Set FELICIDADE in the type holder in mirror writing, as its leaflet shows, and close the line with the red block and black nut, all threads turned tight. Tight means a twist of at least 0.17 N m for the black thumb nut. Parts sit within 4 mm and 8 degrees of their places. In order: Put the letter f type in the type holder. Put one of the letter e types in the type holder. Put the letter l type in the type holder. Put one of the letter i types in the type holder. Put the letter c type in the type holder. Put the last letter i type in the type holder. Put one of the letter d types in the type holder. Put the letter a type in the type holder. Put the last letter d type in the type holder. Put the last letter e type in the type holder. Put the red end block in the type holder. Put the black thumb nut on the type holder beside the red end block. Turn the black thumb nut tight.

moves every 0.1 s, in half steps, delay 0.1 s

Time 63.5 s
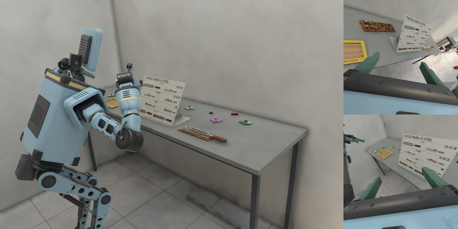C521 R438591615494539592600497508110e448627513 L351599723588548502520467407110e263638731

hold
R500496500 L500494500
R498482499e500484500 L498482499e502486501
R498466499e499470502 L498466499e504472500
R498452499501500498500e499456502 L498454499501500498500e503458499
R498444499e498442495 L500444500e498446503
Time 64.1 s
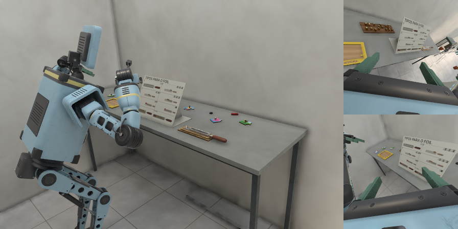C521 R437585615494539592600496508110e448620513 L351592722588548502519468407110e264632731

R498444499e497442494 L500444500e498444503
R500450500e496448495 L498450499e497450501
R500458500e497458498 L498458499e499460497
R500458500e495458497 L500458500e499458497
R500458500e495458497 L500458500e498458495
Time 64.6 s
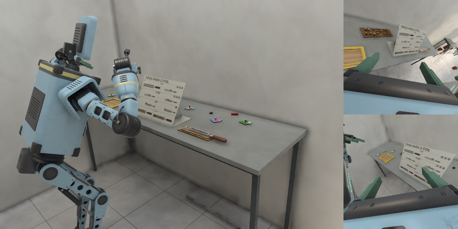C521 R437571615494539592600496508110e447606512 L351579722588548502519468407110e263618731

R502460501e494460499 L502460501e499460493
R502472501e493472501 L502472501e501472489
R503490502499500502500e495486502 L503490502499500502500e500486491
R502502504e499498502 L503502502
hold
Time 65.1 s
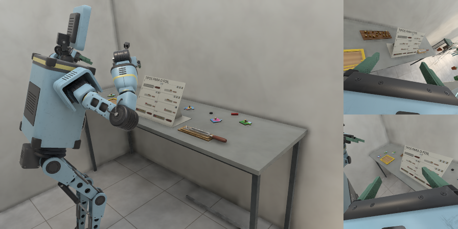C521 R438566615494539592600497508110e445601512 L352574723587548501519467407110e263612729

hold
hold
R503500499 L499500502500500500497
R513514498496504500500 L504510514501498503500
R525532496493510501500 L510524527502496504493
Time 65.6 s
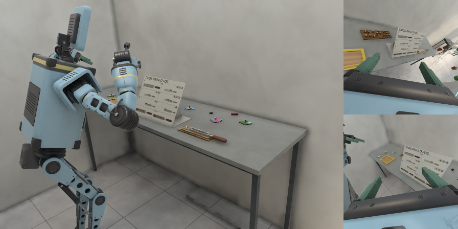C521 R439567615495540591600497507110e445601512 L352574724587549502520468407107e263612729

R541552493488518500500 L518540545502492505500
R553570488484522500500 L524552559502490508492
R559582485481526501500 L527560570504488509500
R561588482481528501500 L528564573504488509492
R558590478480528503500 L527566575506488510500
